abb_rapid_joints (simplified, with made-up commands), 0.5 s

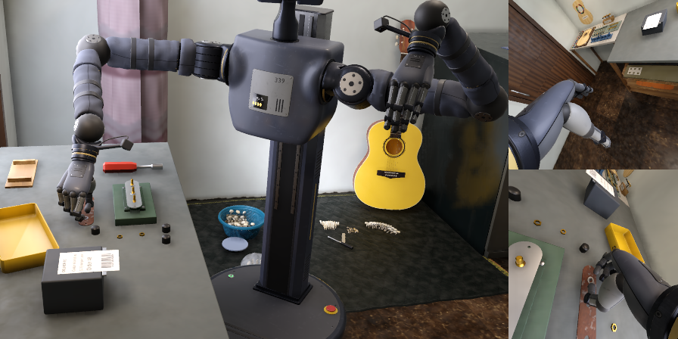R joints 99 56 -121 98 69 -33 36, 588 -266 5, 0 0 -100, 94 35 0, 11, tips 18 29 106, 17 66 107, 6 43 74, -10 40 66, -21 39 60. L joints 23 92 25 117 97 -99 29, 374 410 346, 0 0 -100, -100 0 0, 96, tips 15 12 123, 21 -106 124, 4 -106 125, -13 -107 122, -28 -104 102. Torso joints 587. Camera 1607 669 740, -83 -39 -40, -45 89 6
T_ROB_R: MoveAbsJ [98.6,55.6,-121.0,98.4,68.6,-32.7,36.3], v10, fine, tool0;
T_ROB_R: g_MoveTo 10.8;
T_ROB_R: Set_thumb [17.5,28.7,106.2];
T_ROB_R: Set_index [17.4,65.8,107.5];
T_ROB_R: Set_middle [5.8,43.1,73.9];
T_ROB_R: Set_ring [-9.9,40.2,65.8];
T_ROB_R: Set_little [-21.0,39.2,59.6];
T_ROB_L: MoveAbsJ [23.1,92.0,25.2,117.4,97.0,-99.1,28.7], v10, fine, tool0;
T_ROB_L: g_MoveTo 96.0;
T_ROB_L: Set_thumb [15.0,12.0,123.1];
T_ROB_L: Set_index [21.1,-105.7,124.2];
T_ROB_L: Set_middle [4.0,-106.2,125.3];
T_ROB_L: Set_ring [-12.6,-106.9,121.5];
T_ROB_L: Set_little [-28.2,-104.4,102.2];
Set_torso [586.8];

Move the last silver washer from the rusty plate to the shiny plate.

T_ROB_R: MoveAbsJ [97.2,55.2,-120.9,97.8,67.2,-31.8,37.2], v20, fine, tool0;
T_ROB_R: g_MoveTo 7.4;
T_ROB_R: Set_thumb [17.5,32.7,106.1];
T_ROB_R: Set_index [17.5,62.4,108.0];
T_ROB_R: Set_middle [5.8,43.3,74.2];
T_ROB_R: Set_ring [-10.0,40.3,65.2];
T_ROB_R: Set_little [-20.7,39.3,59.7];
T_ROB_L: MoveAbsJ [23.0,92.1,25.1,117.4,97.1,-98.9,28.7], v10, fine, tool0;
